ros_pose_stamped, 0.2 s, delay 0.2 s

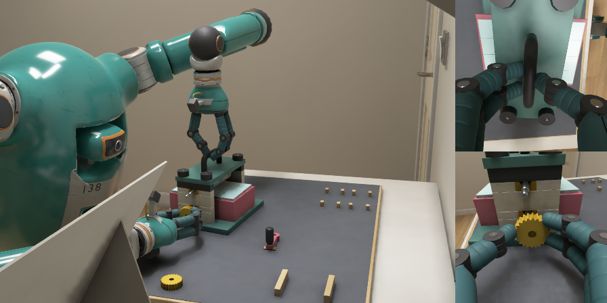R 363 -29 857, 3 100 -9, 100 -3 1, 26, tips 0 -23 145, 12 19 146, -12 22 147. L 360 101 959, 1 0 -100, -100 2 -1, 6, tips 0 10 144, 12 -13 146, -12 -13 146. Base. Camera 898 -932 1285, -42 87 -27, 90 43 -2
right_pose: {position: {x: 0.3630, y: -0.0287, z: 0.8574}, orientation: {x: -0.528, y: -0.515, z: -0.486, w: 0.469}}
right_gripper: {position: 0.0262}
right_thumb: {thumb_x: 0.0000, thumb_y: -0.0229, thumb_z: 0.1451}
right_index: {index_x: 0.0115, index_y: 0.0187, index_z: 0.1465}
right_middle: {middle_x: -0.0115, middle_y: 0.0221, middle_z: 0.1466}
left_pose: {position: {x: 0.3601, y: 0.1011, z: 0.9587}, orientation: {x: -0.698, y: 0.716, z: -0.001, w: 0.004}}
left_gripper: {position: 0.0062}
left_thumb: {thumb_x: 0.0000, thumb_y: 0.0102, thumb_z: 0.1442}
left_index: {index_x: 0.0115, index_y: -0.0131, index_z: 0.1464}
left_middle: {middle_x: -0.0115, middle_y: -0.0132, middle_z: 0.1457}
base: {forward: 0.0000, left: 0.0000, turn_left: 0.000}

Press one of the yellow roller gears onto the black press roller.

right_pose: {position: {x: 0.3651, y: -0.0287, z: 0.8565}, orientation: {x: -0.528, y: -0.515, z: -0.485, w: 0.469}}
right_gripper: {position: 0.0111}
right_thumb: {thumb_x: 0.0000, thumb_y: -0.0115, thumb_z: 0.1410}
right_index: {index_x: 0.0115, index_y: 0.0097, index_z: 0.1435}
right_middle: {middle_x: -0.0115, middle_y: 0.0121, middle_z: 0.1435}
left_pose: {position: {x: 0.3612, y: 0.1012, z: 0.9533}, orientation: {x: -0.698, y: 0.716, z: 0.000, w: 0.004}}
left_gripper: {position: 0.0000}
left_thumb: {thumb_x: 0.0000, thumb_y: -0.0168, thumb_z: 0.1282}
left_index: {index_x: 0.0115, index_y: 0.0121, index_z: 0.1347}
left_middle: {middle_x: -0.0115, middle_y: 0.0098, middle_z: 0.1347}
base: {forward: -0.0002, left: -0.0001, turn_left: 0.000}
